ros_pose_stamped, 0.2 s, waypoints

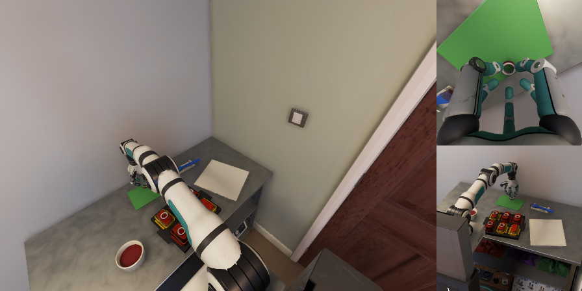R 798 -47 63, 0 0 -100, 100 -3 0, 44, tips 0 -30 147, 29 -9 147, 17 24 147, -18 25 147, -28 -9 146. Base. Camera 5 125 866, 55 -56 -62, -71 -70 0
pose: {position: {x: 0.7978, y: -0.0473, z: 0.0632}, orientation: {x: -0.717, y: -0.697, z: 0.000, w: 0.000}}
gripper: {position: 0.0443}
thumb: {thumb_x: 0.0000, thumb_y: -0.0301, thumb_z: 0.1466}
index: {index_x: 0.0288, index_y: -0.0094, index_z: 0.1466}
middle: {middle_x: 0.0172, middle_y: 0.0241, middle_z: 0.1467}
ring: {ring_x: -0.0182, ring_y: 0.0247, ring_z: 0.1466}
little: {little_x: -0.0282, little_y: -0.0089, little_z: 0.1462}
base: {forward: 0.0000, left: 0.0000, turn_left: 0.000}

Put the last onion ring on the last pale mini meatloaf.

pose: {position: {x: 0.7999, y: -0.0506, z: 0.0271}, orientation: {x: -0.717, y: -0.697, z: 0.001, w: 0.001}}
gripper: {position: 0.0441}
thumb: {thumb_x: 0.0000, thumb_y: -0.0310, thumb_z: 0.1465}
index: {index_x: 0.0283, index_y: -0.0089, index_z: 0.1472}
middle: {middle_x: 0.0169, middle_y: 0.0245, middle_z: 0.1467}
ring: {ring_x: -0.0180, ring_y: 0.0244, ring_z: 0.1465}
little: {little_x: -0.0281, little_y: -0.0096, little_z: 0.1470}
base: {forward: -0.0004, left: 0.0008, turn_left: 0.000}
